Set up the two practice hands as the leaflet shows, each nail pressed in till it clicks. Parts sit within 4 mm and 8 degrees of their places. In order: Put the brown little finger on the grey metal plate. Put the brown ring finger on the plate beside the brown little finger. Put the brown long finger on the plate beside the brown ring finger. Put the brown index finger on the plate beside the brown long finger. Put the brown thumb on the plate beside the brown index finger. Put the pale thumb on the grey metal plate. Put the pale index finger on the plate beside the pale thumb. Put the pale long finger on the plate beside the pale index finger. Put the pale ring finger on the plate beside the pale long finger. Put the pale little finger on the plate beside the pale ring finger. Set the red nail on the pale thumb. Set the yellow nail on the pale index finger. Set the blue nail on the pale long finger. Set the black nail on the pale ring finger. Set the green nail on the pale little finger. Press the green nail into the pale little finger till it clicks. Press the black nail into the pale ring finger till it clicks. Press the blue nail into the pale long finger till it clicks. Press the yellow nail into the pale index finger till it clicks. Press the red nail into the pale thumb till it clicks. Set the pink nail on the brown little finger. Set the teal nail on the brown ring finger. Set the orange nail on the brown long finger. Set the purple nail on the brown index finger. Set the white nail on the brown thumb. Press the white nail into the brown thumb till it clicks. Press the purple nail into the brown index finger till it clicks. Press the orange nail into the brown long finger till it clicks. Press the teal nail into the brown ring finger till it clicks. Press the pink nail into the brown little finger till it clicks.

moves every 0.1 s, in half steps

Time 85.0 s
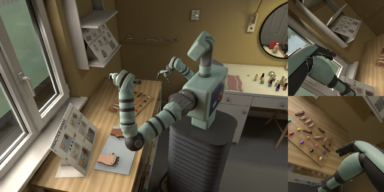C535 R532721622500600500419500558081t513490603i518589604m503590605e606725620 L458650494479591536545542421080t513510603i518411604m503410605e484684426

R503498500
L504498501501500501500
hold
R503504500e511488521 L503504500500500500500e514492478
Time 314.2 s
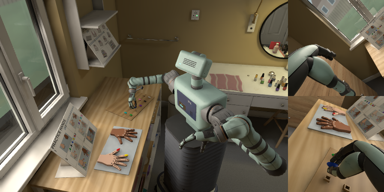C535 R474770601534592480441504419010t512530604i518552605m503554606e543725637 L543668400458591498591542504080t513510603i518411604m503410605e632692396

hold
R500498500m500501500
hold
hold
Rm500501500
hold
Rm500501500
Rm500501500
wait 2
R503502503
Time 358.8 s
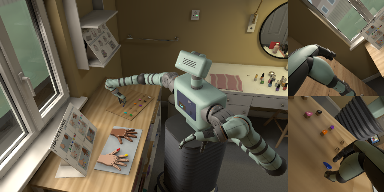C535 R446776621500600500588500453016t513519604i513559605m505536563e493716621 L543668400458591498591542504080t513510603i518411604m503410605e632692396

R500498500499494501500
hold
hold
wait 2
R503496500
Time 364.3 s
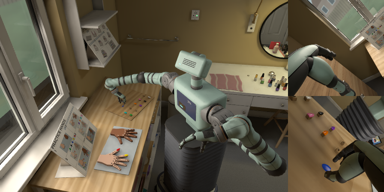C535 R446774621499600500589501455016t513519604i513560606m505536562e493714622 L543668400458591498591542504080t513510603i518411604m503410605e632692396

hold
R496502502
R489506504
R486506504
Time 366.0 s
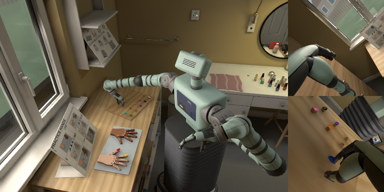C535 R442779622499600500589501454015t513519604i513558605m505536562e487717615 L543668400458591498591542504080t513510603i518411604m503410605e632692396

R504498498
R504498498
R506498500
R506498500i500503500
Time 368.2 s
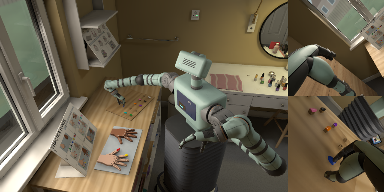C535 R444778621499600500589501455016t513519604i513559605m505536562e490716618 L543668400458591498591542504080t513510603i518411604m503410605e632692396

R503498500
R504498498
R505498497
hold
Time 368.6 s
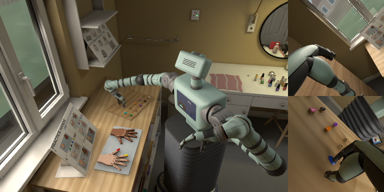C535 R444779620499600500589501455016t513519604i513559605m505536562e491716619 L543668400458591498591542504080t513510603i518411604m503410605e632692396

R504498498
R504498498
R504498498i499501500
R506498500
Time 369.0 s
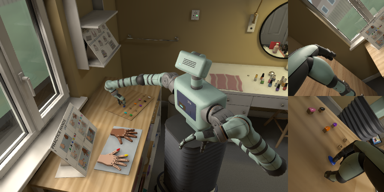C535 R445779620499600500589501454016t513519604i513559605m505536562e491716619 L543668400458591498591542504080t513510603i518411604m503410605e632692396

hold
hold
hold
R500498500
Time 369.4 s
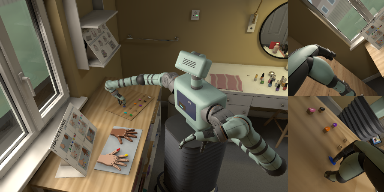C535 R445779620499600500589501454016t513519604i512559605m505536562e492716620 L543668400458591498591542504080t513510603i518411604m503410605e632692396

hold
hold
R501498501
Ri500499500
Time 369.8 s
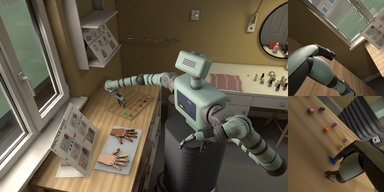C535 R445779620499600500589501454016t513519604i512560605m505536562e492717619 L543668400458591498591542504080t513510603i518411604m503410605e632692396

R503498503
hold
R503498503
R503498503
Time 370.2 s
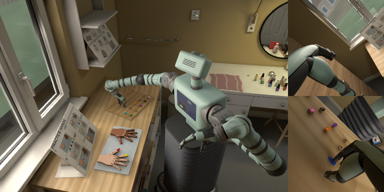C535 R445779620499600500589501454016t513519604i512559605m505536562e492716620 L543668400458591498591542504080t513510603i518411604m503410605e632692396

R503498503
hold
hold
hold
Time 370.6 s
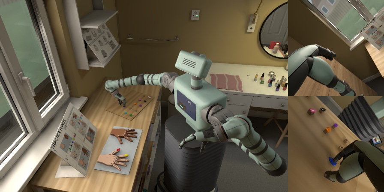C535 R445779621499600500589501454016t513519604i512559605m505536562e492716620 L543668400458591498591542504080t513510603i518411604m503410605e632692396

R501498501
Ri501500500
R503498503
hold
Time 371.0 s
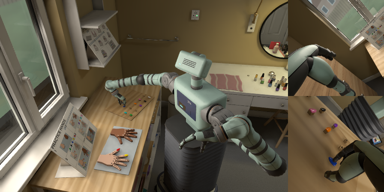C535 R445779621499600500589501454016t513519604i513559605m505536562e492716620 L543668400458591498591542504080t513510603i518411604m503410605e632692396

R503496503
hold
R500494500
hold
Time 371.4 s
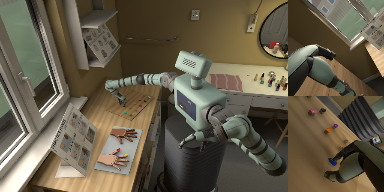C535 R445778621499600500589501454016t513519604i513559605m505536562e492716620 L543668400458591498591542504080t513510603i518411604m503410605e632692396

R503492500i499500500
R503490500
R504486498
R507484495
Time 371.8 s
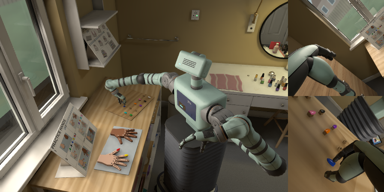C535 R446777621499600500589501455016t513519604i513559605m505536562e493715621 L543668400458591498591542504080t513510603i518411604m503410605e632692396

R512484492
R515482489
R515486486
R512490489
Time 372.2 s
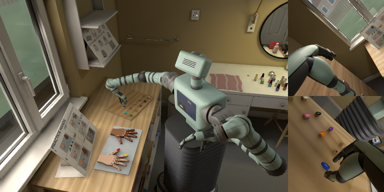C535 R448774619499600500589501455016t513519604i513559605m505536562e496713625 L543668400458591498591542504080t513510603i518411604m503410605e632692396

R508494494
hold
hold
R501498501497500500500t500502500i500498500
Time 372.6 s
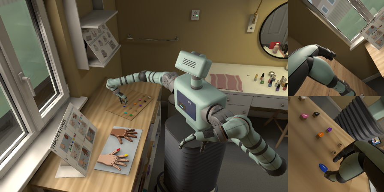C535 R449773618499600500589501454016t513519604i513559605m505536562e497712626 L543668400458591498591542504080t513510603i518411604m503410605e632692396

R501498501496502502500t500504499i501495499m500500499
R501500501495504503500t500502500i500498500m500501500
R503500503493504505500t500503499i500497499m500500499
R503502503492506506500t500500501i500501500m500500501
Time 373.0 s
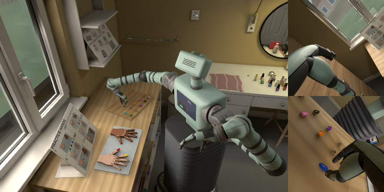C535 R449774618497600496588501452012t513522604i513556605m505537562e498713626 L543668400458591498591542504080t513510603i518411604m503410605e632692396

R503502500489508506500i500501500
R503502500489508506500
R503502503489506506500
R503502503489506506500
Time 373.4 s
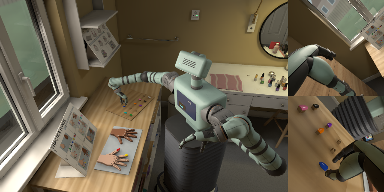C535 R449775618492599488585501448012t513522605i513557605m505536563e500715627 L543668400458591498591542504080t513510603i518411604m503410605e632692396

R504504501489508506500
R504504501490508505500
R503502503492508506500
R501502501491506508500
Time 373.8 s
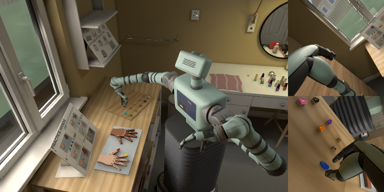C535 R449776618487597481582500442012t513522605i513557605m505536563e503717628 L543668400458591498591542504080t513510603i518411604m503410605e632692396

R503504500489506506500
R503502500490506505500
R501502501492506506500
R503508500495504503500
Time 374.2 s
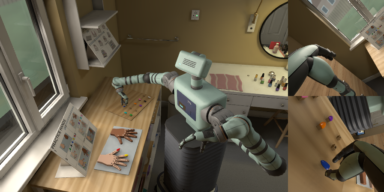C535 R449778618481595475579499439012t513522605i513557605m505536563e505719629 L543668400458591498591542504080t513510603i518411604m503410605e632692396

R504512498
R503510500
R501506501
R503502500
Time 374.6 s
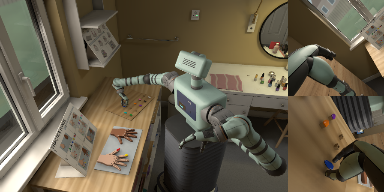C535 R449780618481595474579499438012t513522605i513557605m505536563e505721628 L543668400458591498591542504080t513510603i518411604m503410605e632692396

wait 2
Rt500500499
hold
R501498501
R500496503
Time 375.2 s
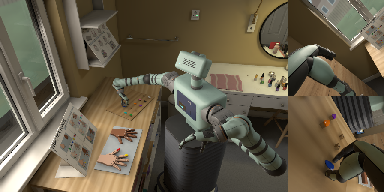C535 R449781618481595474579499438012t513522604i513557605m505536563e505721628 L543668400458591498591542504080t513510603i518411604m503410605e632692396

hold
hold
hold
Rt500504500i500496500
hold
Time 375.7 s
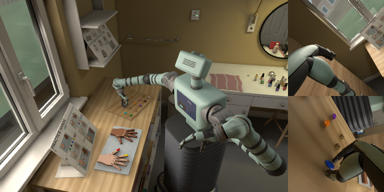C535 R449781618481595474579499438010t513523604i513556605m505536563e505721628 L543668400458591498591542504080t513510603i518411604m503410605e632692396

Ri500496500
Rt500503500i500496500
Rt500503500i500496500
Ri500496500
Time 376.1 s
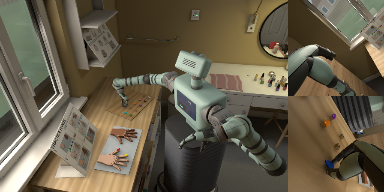C535 R449781618481595474579499438005t513526604i513552605m505536563e505721628 L543668400458591498591542504080t513510603i518411604m503410605e632692396

Rt500499500i500499500
Rt500503499i501497499m500500498
Rm500500497
Rt500505499i500496499
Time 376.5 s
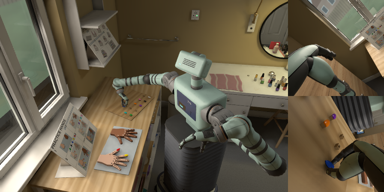C535 R449781618481595474579499438004t513527604i514551605m505537561e505721628 L543668400458591498591542504080t513510603i518411604m503410605e632692396

Rm500500497
hold
Rm500500498
R503494500
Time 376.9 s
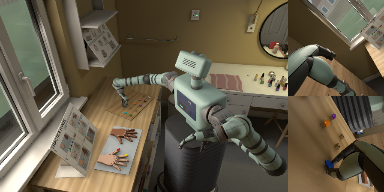C535 R449780618481595474579499438004t513527604i513550605m505537558e505721628 L543668400458591498591542504080t513510603i518411604m503410605e632692396

R503486500
R500482500504500496500
R500484500509500492500
R501488499509500492500
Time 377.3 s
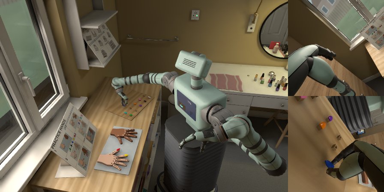C535 R449778618485596478579499438004t513527604i513550605m505537558e504719628 L543668400458591498591542504080t513510603i518411604m503410605e632692396

R501488499509500492500
R500488500511500491500
R500488500509500490500
R501488499509500490500
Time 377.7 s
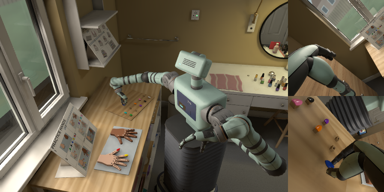C535 R449776618492599486578497438004t513527604i513550605m505537558e502716628 L543668400458591498591542504080t513510603i518411604m503410605e632692396

R501490499511500491500
R501490499511498491500
R501490499511498491500
R500488500511500491500
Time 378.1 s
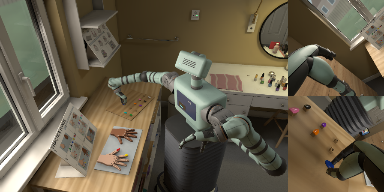C535 R449774618499600494579497439004t513527604i513550605m505537558e499714627 L543668400458591498591542504080t513510603i518411604m503410605e632692396

R500490500508500491500
R501492499505500494500
hold
hold
hold
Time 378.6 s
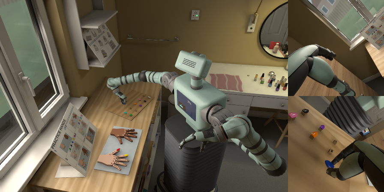C535 R449774618503600498579496438004t513527604i513550605m505537558e497712626 L543668400458591498591542504080t513510603i518411604m503410605e632692396

R502496486500502500500
R504494469500506500500
R507492450500510500500
R510490434499514501500
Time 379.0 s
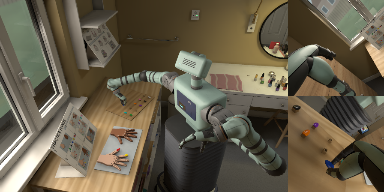C535 R450773611503600498576497435004t513527604i513550605m505537558e498713627 L543668400458591498591542504080t513510603i518411604m503410605e632692396

R512488417499518501500
R512488401499520499500
R512488396499522499500
R513488394497522500500e507526493
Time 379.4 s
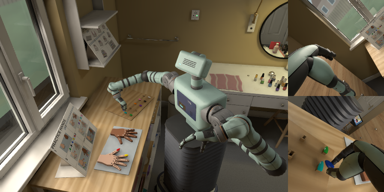C535 R452771591502600498566497424004t513527604i513550605m505537558e500714628 L543668400458591498591542504080t513510603i518411604m503410605e632692396

R512490393497522500500
R512492393497524500500
R513492392497522500500
R513492392499522501500
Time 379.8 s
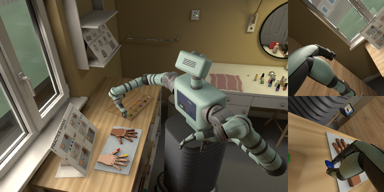C535 R454770567502600498552497415004t513527604i513550605m505537558e500720624 L543668400458591498591542504080t513510603i518411604m503410605e632692396

R512492393499522501500
R512494393497522500500
R512496393497522500500e483538456
R512496393497522500500e483538450
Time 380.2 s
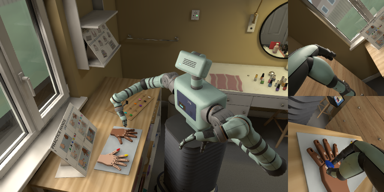C535 R457769543501600498537497407004t513527604i513550605m505537558e495727616 L543668400458591498591542504080t513510603i518411604m503410605e632692396

R513496394499522501500e478534446
R515498393499522501500
R513500392497524500500
R512500393499524501500
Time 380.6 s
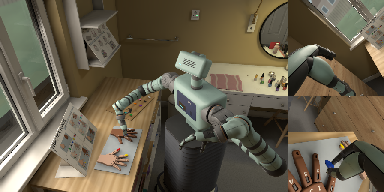C535 R459769518501600497521497402004t513527604i513550605m505537558e490734603 L543669400458591498591542504080t513510603i518411604m503410605e632692396

R512500393499522501500e484530422
R512502393499522501500e489530416
R512504396499522501500e490526414
R512504399499520501500e493522414
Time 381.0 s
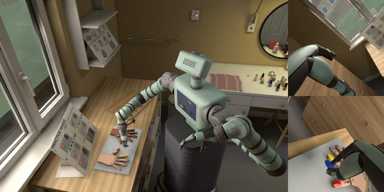C535 R462771495500600497504497400004t513527604i513550605m505537558e487740585 L543669400458591498591542504080t513510603i518411604m503410605e632692396

R510502410499518501500e498516421
R510502426499516501500
R507502447499512501500
R505500464499508501500
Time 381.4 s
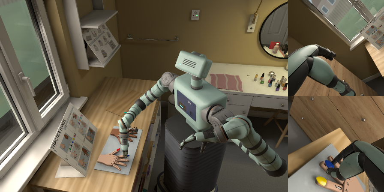C535 R464772478500600497492497400004t513527604i513550605m505537558e487742570 L543669400458591498591542504080t513510603i518411604m503410605e632692396

R503498481t501503499
hold
hold
hold
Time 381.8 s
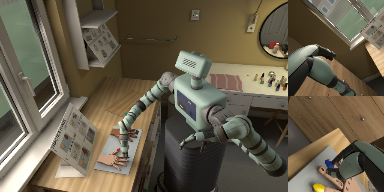C535 R464772475500600497491497400004t513527604i513550605m505537558e487742568 L543669400458591498591542504080t513510603i518411604m503410605e632692396

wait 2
R502498504
hold
R499496504
hold
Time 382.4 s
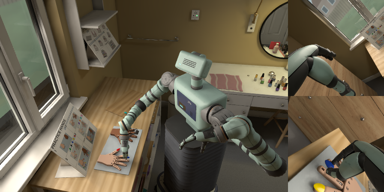C535 R464772475500600497491497400004t513527604i513550605m505537558e487742568 L543669400458591498591542504080t513510603i518411604m503410605e632692396

hold
R501500501500498500500
R501502501501496501500
R501502501501494501500
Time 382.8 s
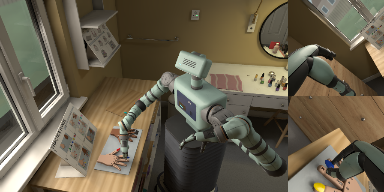C535 R464772475499600497492497400004t513527604i513550605m505537558e487742568 L543669400458591498591542504080t513510603i518411604m503410605e632692396

R501504501501492501500
R501504501503492500500
R500504503503492500500
R500508503501494501500
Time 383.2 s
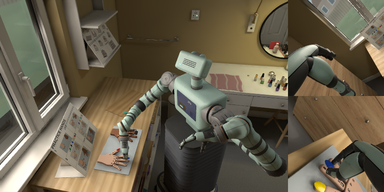C535 R464774475499600499499499400004t513527604i513550605m505537558e486741567 L543669400458591498591542504080t513510603i518411604m503410605e632692396

R500512503501496501500
R501512501
R501510501
R500508503
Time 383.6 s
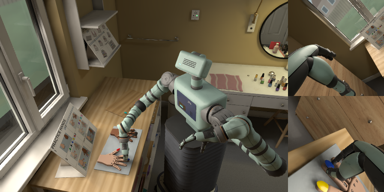C535 R464777475499600500500500400004t513527604i513550605m505537558e487742567 L543669400458591498591542504080t513510603i518411604m503410605e632692396

R500506503
hold
hold
R500498503
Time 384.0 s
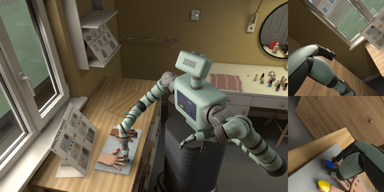C535 R464778475499600500500500400004t513527604i513550605m505537558e487742566 L543669400458591498591542504080t513510603i518411604m503410605e632692396

hold
R501496501
hold
R503498503
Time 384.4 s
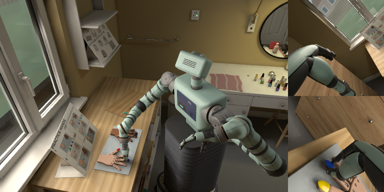C535 R464778475499600500500500400004t513527604i513550605m505537558e487742566 L543669400458591498591542504080t513510603i518411604m503410605e632692396

hold
hold
hold
R501498501
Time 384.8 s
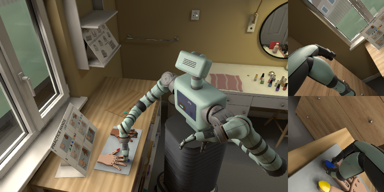C535 R464778475499600500500500400004t513527604i513550605m505537558e487742567 L543669400458591498591542504080t513510603i518411604m503410605e632692396

hold
R503500503
hold
R500500503
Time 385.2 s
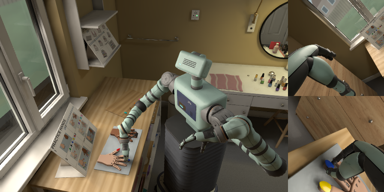C535 R464778475499600500500500400004t513527604i513550605m505537558e487742567 L543669400458591498591542504080t513510603i518411604m503410605e632692396

hold
hold
hold
R501498501
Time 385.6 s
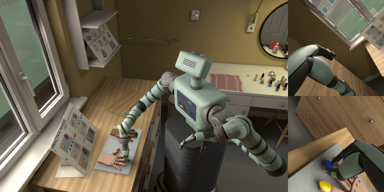C535 R464779475499600500500500400004t513527604i513550605m505537558e487742567 L543669400458591498591542504080t513510603i518411604m503410605e632692396

hold
R500498503
hold
R500498503
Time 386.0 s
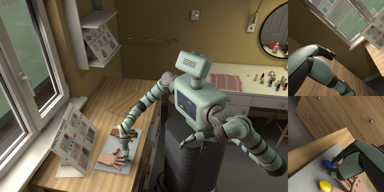C535 R464779475499600500500500400004t513527604i513550605m505537558e487743567 L543669400458591498591542504080t513510603i518411604m503410605e632692396

hold
Rt499503499i500498499
Rt500501500i500499500
Rt500499500i500501500
